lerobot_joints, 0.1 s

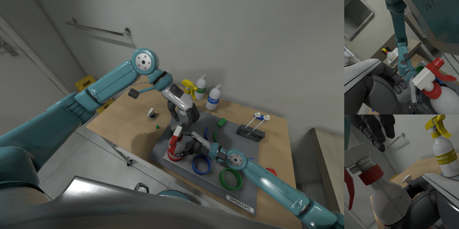R joints 22 38 -57 112 85 -21 25, 328 34 931, -36 88 -31, 92 38 0, 60, tips 15 8 124, 21 83 125, 4 84 125. L joints 64 29 -52 109 98 -80 -38, 370 24 1060, -5 -17 -98, 30 94 -17, 30, tips 15 -24 124, 21 -69 125, 4 -69 125. Torso joints 347. Base. Camera 129 15 1397, 61 12 -78, 20 -98 0
{"right_j1.pos": 21.7, "right_j2.pos": 37.8, "right_j3.pos": -56.7, "right_j4.pos": 112.1, "right_j5.pos": 85.5, "right_j6.pos": -20.6, "right_j7.pos": 25.0, "right_grip.pos": 63, "right_thumb_x.pos": 15.1, "right_thumb_y.pos": 7.8, "right_thumb_z.pos": 124.5, "right_index_x.pos": 21.0, "right_index_y.pos": 82.9, "right_index_z.pos": 125.2, "right_middle_x.pos": 4.1, "right_middle_y.pos": 83.5, "right_middle_z.pos": 125.1, "left_j1.pos": 63.6, "left_j2.pos": 29.1, "left_j3.pos": -51.9, "left_j4.pos": 109.2, "left_j5.pos": 98.4, "left_j6.pos": -80.2, "left_j7.pos": -37.6, "left_grip.pos": 31, "left_thumb_x.pos": 15.4, "left_thumb_y.pos": -24.1, "left_thumb_z.pos": 124.3, "left_index_x.pos": 20.9, "left_index_y.pos": -68.7, "left_index_z.pos": 125.1, "left_middle_x.pos": 3.8, "left_middle_y.pos": -69.1, "left_middle_z.pos": 125.2, "t1.pos": 347.4, "forward.pos": 0.0, "left.pos": 0.0, "turn_left.pos": 0.0}

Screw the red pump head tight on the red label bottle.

{"right_j1.pos": 21.7, "right_j2.pos": 37.8, "right_j3.pos": -56.6, "right_j4.pos": 112.1, "right_j5.pos": 85.6, "right_j6.pos": -20.6, "right_j7.pos": 24.9, "right_grip.pos": 47, "right_thumb_x.pos": 16.1, "right_thumb_y.pos": 27.5, "right_thumb_z.pos": 122.4, "right_index_x.pos": 21.1, "right_index_y.pos": 69.0, "right_index_z.pos": 124.2, "right_middle_x.pos": 4.2, "right_middle_y.pos": 75.6, "right_middle_z.pos": 124.0, "left_j1.pos": 63.8, "left_j2.pos": 27.9, "left_j3.pos": -52.6, "left_j4.pos": 109.7, "left_j5.pos": 97.3, "left_j6.pos": -79.7, "left_j7.pos": -36.1, "left_grip.pos": 21, "left_thumb_x.pos": 15.4, "left_thumb_y.pos": -29.1, "left_thumb_z.pos": 124.3, "left_index_x.pos": 20.9, "left_index_y.pos": -64.7, "left_index_z.pos": 125.1, "left_middle_x.pos": 3.8, "left_middle_y.pos": -64.1, "left_middle_z.pos": 125.2, "t1.pos": 347.4, "forward.pos": 0.0, "left.pos": 0.0, "turn_left.pos": 0.0}
